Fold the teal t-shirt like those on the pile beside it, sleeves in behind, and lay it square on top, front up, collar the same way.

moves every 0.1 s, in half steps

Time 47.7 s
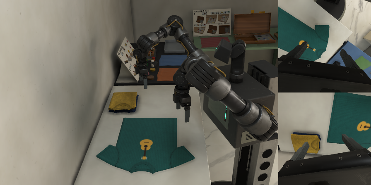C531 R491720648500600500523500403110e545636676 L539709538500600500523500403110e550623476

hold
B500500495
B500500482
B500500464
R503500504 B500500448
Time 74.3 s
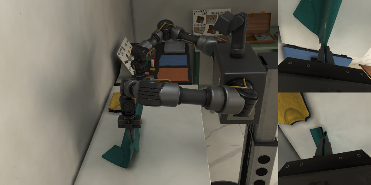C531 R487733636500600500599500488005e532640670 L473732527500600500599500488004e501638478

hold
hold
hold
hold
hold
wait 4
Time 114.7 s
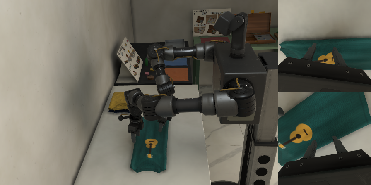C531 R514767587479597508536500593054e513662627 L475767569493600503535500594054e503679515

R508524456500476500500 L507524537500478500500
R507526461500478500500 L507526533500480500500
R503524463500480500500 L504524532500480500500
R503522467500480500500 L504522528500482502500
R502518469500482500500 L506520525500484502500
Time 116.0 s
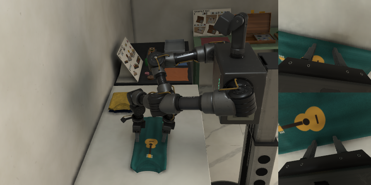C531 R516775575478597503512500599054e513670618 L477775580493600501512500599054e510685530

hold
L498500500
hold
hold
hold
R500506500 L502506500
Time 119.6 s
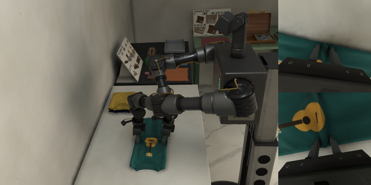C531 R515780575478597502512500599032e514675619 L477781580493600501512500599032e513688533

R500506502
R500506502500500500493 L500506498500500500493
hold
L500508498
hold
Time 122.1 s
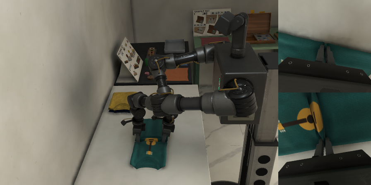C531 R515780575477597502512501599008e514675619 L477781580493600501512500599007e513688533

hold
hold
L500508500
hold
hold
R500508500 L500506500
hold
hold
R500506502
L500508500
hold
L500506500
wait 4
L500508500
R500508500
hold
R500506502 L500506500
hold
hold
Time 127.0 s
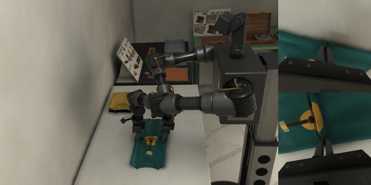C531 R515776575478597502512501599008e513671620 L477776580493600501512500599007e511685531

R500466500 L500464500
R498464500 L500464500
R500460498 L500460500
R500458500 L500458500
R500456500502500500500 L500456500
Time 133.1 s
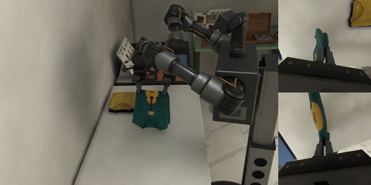C531 R521709594479598507531500595008e543612642 L485709606493600502531500595006e509627546

B500500492
B500500490
B500500489
B500500488
B500500487
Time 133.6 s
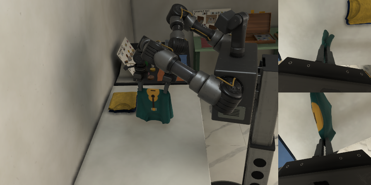C531 R523709598479598508535500594008e547612645 L487709611493600503535500594006e509628550

B500500486
B500500485
B500500484
B500500483
B500500483
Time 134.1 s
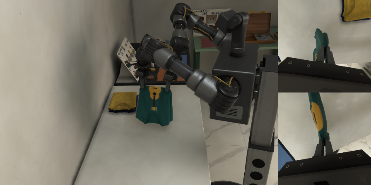C531 R526709603480598509540500592008e552612649 L491709619494600503540500591006e509628556

B500500483
B500500482
B500500481
B500500481
B500500482
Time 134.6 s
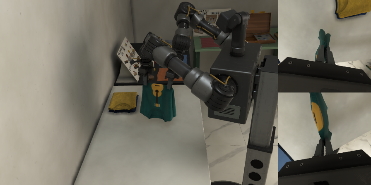C531 R530709609480598510546500589007e559612653 L496709627494600503546500589006e510628564

B500500482
B500500482
B500500483
B500500484
B500500484
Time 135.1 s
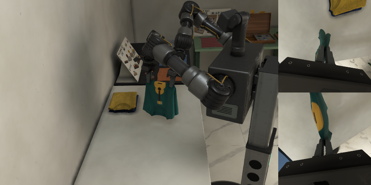C531 R534709615481598511552500586007e565612656 L501709634494600504552500585006e511628570

B500500485
B500500486
B500500488
B500500489
B500500490
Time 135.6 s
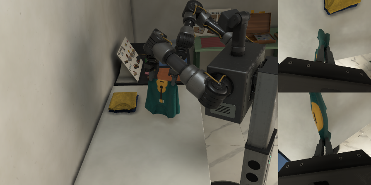C531 R537709619482598512556500583007e571612659 L505709640494600504556500583006e512628575

B500500491
B500500493
B500500494
B500500495
hold
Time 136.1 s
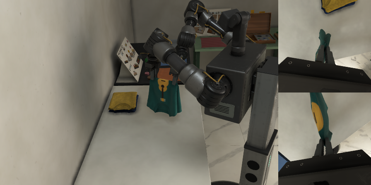C531 R538709620482598513558500582007e574612660 L507709642494600504558500582006e513628578

hold
hold
hold
hold
hold
hold
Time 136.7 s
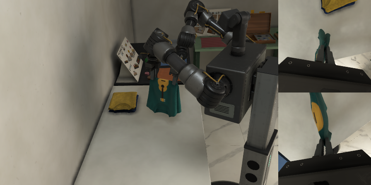C531 R538709620482598513558500582007e574612660 L507709642494600504558500582006e513628578

hold
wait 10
B499500500
B490500500
B475500500
B461500500
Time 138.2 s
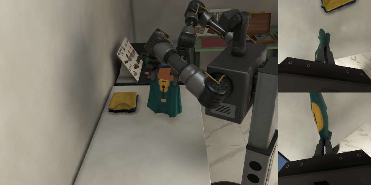C531 R541710619483598512558500582007e577612657 L509710641495600504558500582006e517628576

B456500501
B461500501
B476500500
hold
hold
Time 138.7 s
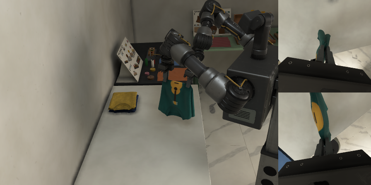C531 R557708607481597513558500582007e590612648 L525708629493600505558500582006e529627567

hold
hold
hold
hold
hold
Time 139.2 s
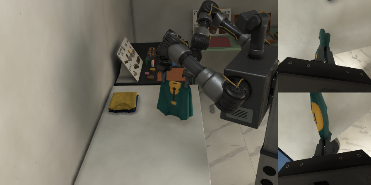C531 R555708609482597513558500582007e590612649 L524708630494600504558500582006e529627567

hold
hold
hold
hold
hold
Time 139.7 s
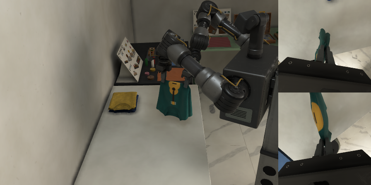C531 R554709609482598513558500582007e590612649 L523709631494600504558500582006e529628567

hold
B500500497
B500500488
B500500475
L504498501 B500500462
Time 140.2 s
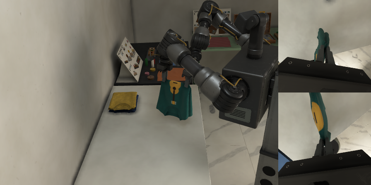C531 R556709611483598514560500580007e593612650 L526709634495600504560500580006e530628570

R505500503 B500500451
L505500503 B500500441
R503500504 B500500433
L502500502 B500500427
B500500423
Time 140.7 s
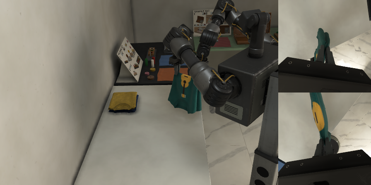C531 R574709627486598517576500565007e619612657 L550709656496600505576500565006e540628592

B500500421
B500500420
B500500422
B500500426
B500500431
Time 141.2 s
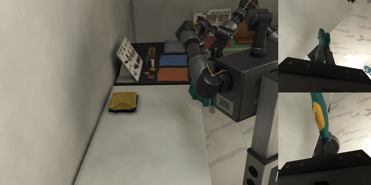C531 R602709640491598520591500541007e652612656 L586709675497600506591500541006e559628617

B500500440
B500500449
B500500460
L496500499 B500500471
R496500499 B500500484
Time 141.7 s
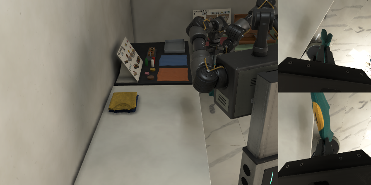C531 R619709644494598521597500525007e672612651 L609709681498600507597500525006e573628629

L494498499 B502500495
R496500499 B509500500
L496500501 B519500501
B530500500
B539500500
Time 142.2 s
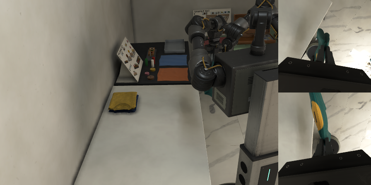C531 R618708650495597522597500523007e671612658 L609708687498600507597500523006e571628636

B548500500
B556500500
B562500500
B565500500
B568500500
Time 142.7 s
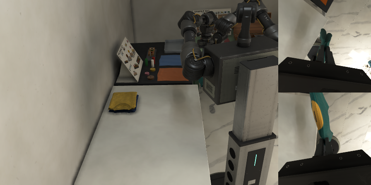C531 R611709679495597522597500523007e664612686 L602709717498600507597500523006e564628665

B569500500
B568500500
R500498498 B566500500
B562500500
B555500500
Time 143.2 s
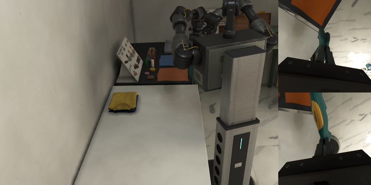C531 R603709714495598521597500523007e656612720 L594709751498600507597500523006e556628699

B548500500
B539500500
B529500500
B519500500
B509500500
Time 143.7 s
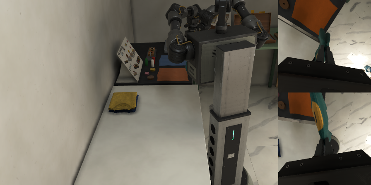C531 R598709733495598521597500523007e651612738 L589710770498600506597500523006e552628717

hold
L501496494
hold
hold
hold
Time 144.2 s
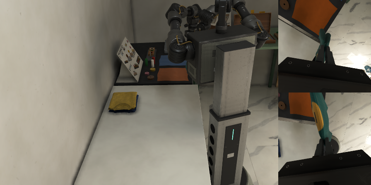C531 R598709732495597522597500523007e651612739 L589709769498600507597500523006e551628718

hold
hold
hold
hold
hold
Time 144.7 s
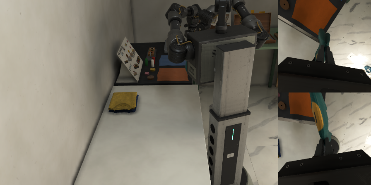C531 R598709732495597522597500523007e651612739 L589709769498600507597500523006e551628718

hold
hold
hold
hold
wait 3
B500500502
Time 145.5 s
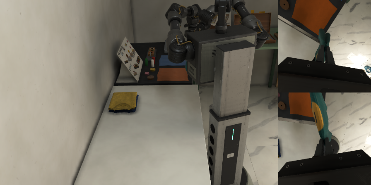C531 R598709733495598522597500523007e651612739 L589709770498600507597500523006e551628718

B502500510
B505500522
L496500501 B509500534
B511500545
R494500501 B513501555
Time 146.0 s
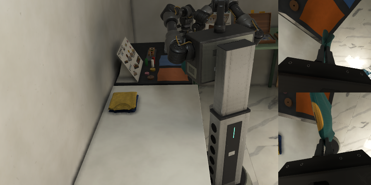C531 R586709734492597521594500534007e640612745 L573709770497600507594500534006e543628715

R496500499 L496500499 B515501564
B517501570
R498500498 B518501575
B519501579
L498500500 B520501581
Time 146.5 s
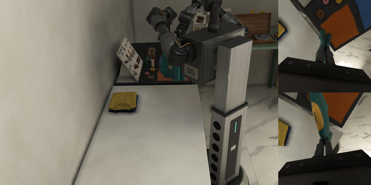C531 R555709732487598518582500558007e605612757 L533709763496600506582500558006e519627702

B520501580
R500498498 B519501578
B517501574
B515501566
B514501559
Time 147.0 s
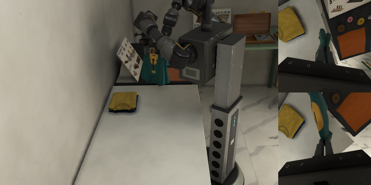C531 R528709723483598514565500576007e567612759 L499709747495600505565500576006e499627683

B512501549
B510501538
L504500501 B507500526
R504500501 B504500514
R506498503 L506498503
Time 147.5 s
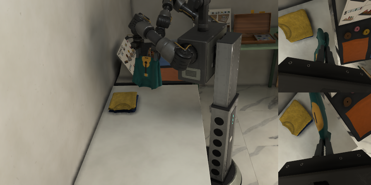C531 R515709716482598512555500584007e549612756 L483709736494600504555500583006e491628673

hold
hold
hold
hold
hold
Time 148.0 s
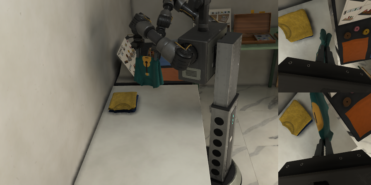C531 R516709716482598512555500583007e550612757 L484709737494600504555500583006e492628673

hold
hold
hold
hold
hold
